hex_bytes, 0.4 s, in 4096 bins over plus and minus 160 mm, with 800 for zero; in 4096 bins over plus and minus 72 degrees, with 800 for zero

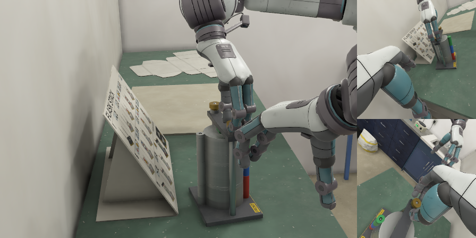R 100 374 956, -2 100 0, 31 0 -95, 32, tips 21 32 153, 34 85 154, 8 85 154. L 155 358 669, -4 97 22, 69 19 -70, 119, tips 22 14 152, 30 -130 154, 6 -130 154. Base. Camera 620, -1 36 93, 100 4 0

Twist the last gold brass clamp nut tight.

7D7803808800803354BAF800800800800800800800800800800800800800800800000800800800800800800800800800800800800
